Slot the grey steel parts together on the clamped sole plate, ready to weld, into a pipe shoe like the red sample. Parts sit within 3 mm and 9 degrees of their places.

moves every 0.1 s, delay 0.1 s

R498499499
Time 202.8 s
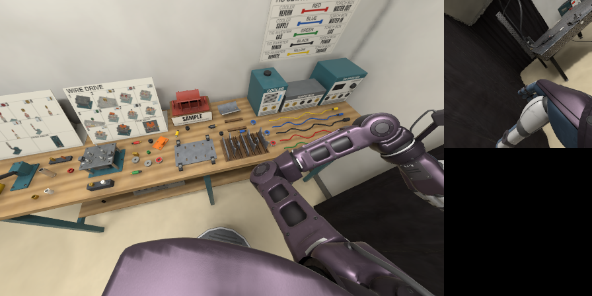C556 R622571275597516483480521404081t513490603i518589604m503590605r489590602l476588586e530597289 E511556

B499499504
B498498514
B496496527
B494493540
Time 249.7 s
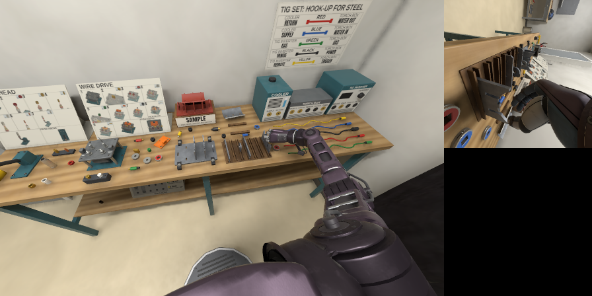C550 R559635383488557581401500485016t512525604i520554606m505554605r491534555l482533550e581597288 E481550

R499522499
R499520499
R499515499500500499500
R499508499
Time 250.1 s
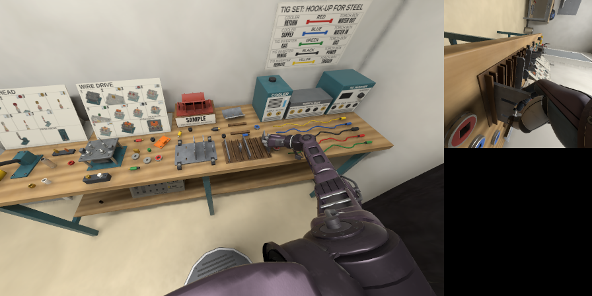C550 R559644383488557581401500485016t512525604i520554606m505554605r491534555l482533550e576599290 E481550

hold
hold
hold
Rt500504500i499494500m500495500
hold
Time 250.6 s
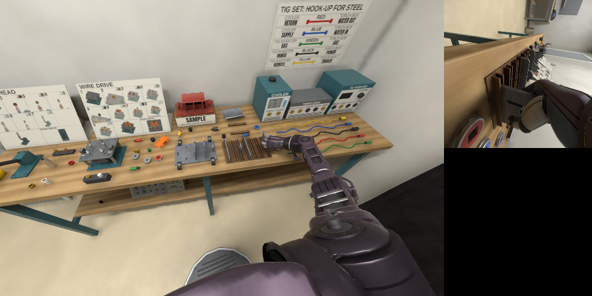C550 R559646383488557581401501485016t512525604i520554606m505554605r491534555l482533550e575600291 E481550

Rt500504500i500493499m500495500
Rt500504500i500493499m500495500
Rt500504500i500499500m500495500
Rt500504500m500495500
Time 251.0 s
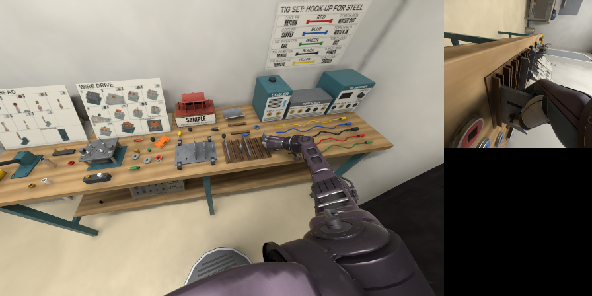C550 R559646383488557581401501485005t512530604i520547606m505548605r491534555l482533550e575600291 E481550

Rt501502499i499497499m500498499
Rt501507497i499493498m500496497r500500499l500500499
Rt501512495i498491497m499494496r500500498l500500498
Rt501513495i498491497m499493496l501500498
Rr500500498l501500498
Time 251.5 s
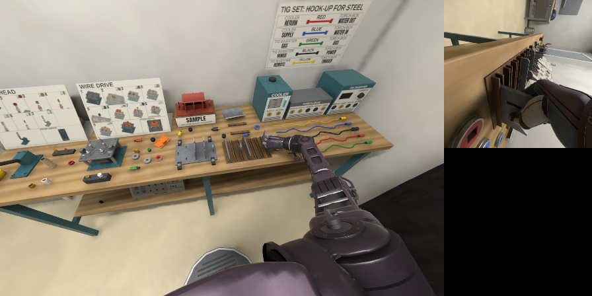C550 R559646383488557581401501485002t513532604i520546606m505546605r492534553l482533548e575600291 E481550

Rr500500498l501500498
Rr500500498
Rr500500498l500500498
hold
R500494499r500500498l500500498
R500486499
R499475500500500500500
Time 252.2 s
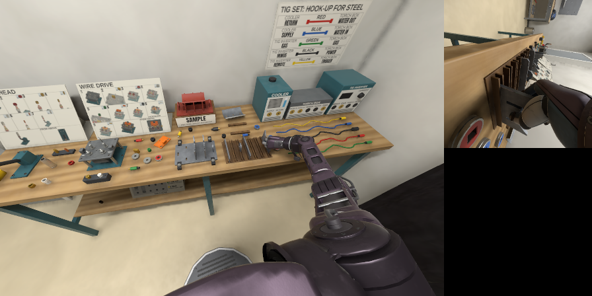C550 R559646383488558581401501485002t513532604i520546606m505545605r492534550l482533545e575600290 E481550

R498464499m500494497r500501498l500501499
R489460497e520486493
R474464495501499499500e516488494
R459476494501499497500
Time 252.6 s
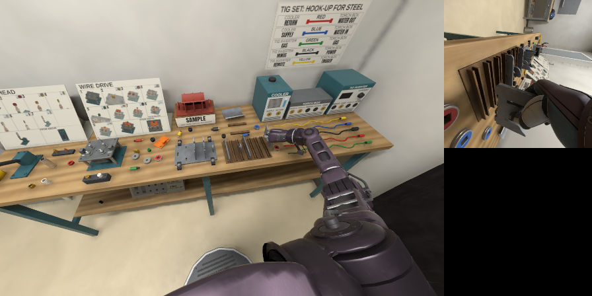C550 R557633383488558581401501485001t513531604i520546606m506545605r492535548l482534544e582596287 E481550

R451488494501499497500
R446496493500499497500
R446499493500499497500
R446498493501499497500
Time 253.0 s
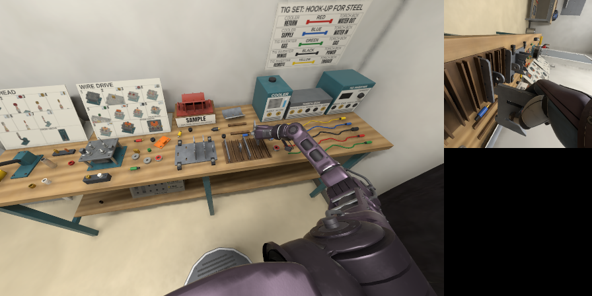C550 R538627381490558581402506484001t513531604i520546606m506545605r492535548l482534543e582595287 E481550

R446498493501498497500t499512496r500501499l500501499
R446499492501498497500
R446499492501499497500
R447498493501499496500
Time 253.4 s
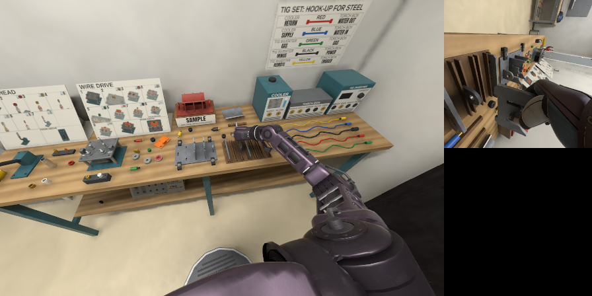C550 R516627379491558581402511482001t513531604i520546606m506545605r492535547l482535543e575599292 E481550

R447498493501499496500
R447498493500499497500
R446498493500499497500
R446498493501499496500
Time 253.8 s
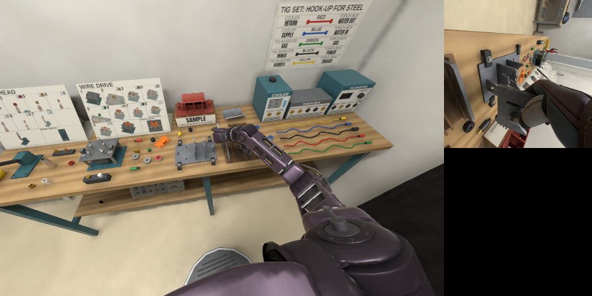C550 R493627377493558581403516481001t512531604i520545606m506545605r492536547l482535542e561603297 E481550

R446499492501499496500e455508506
R447499492501499497500
R447499492501499497500
R449503492501499497500
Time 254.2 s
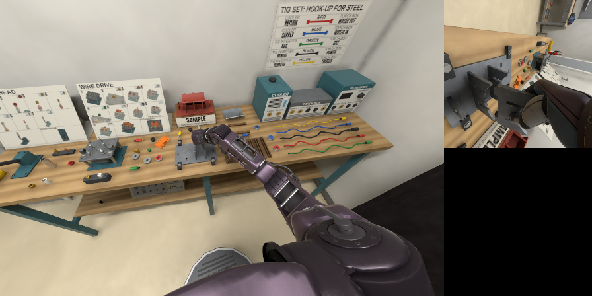C550 R471627375495557582404521480001t512531604i520545606m506545605r492536547l482535542e542606301 E481550

R452511493500499497500
R464522494
R482532496501500499500
R495534497
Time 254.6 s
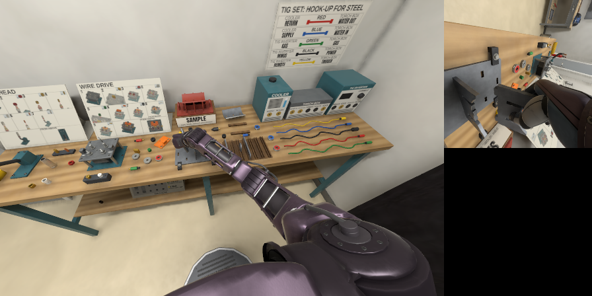C550 R452632373497557582406525479001t512531604i520545606m506545605r492536547l482535542e525605302 E481550

R500527498
R501516498
R500506498
hold
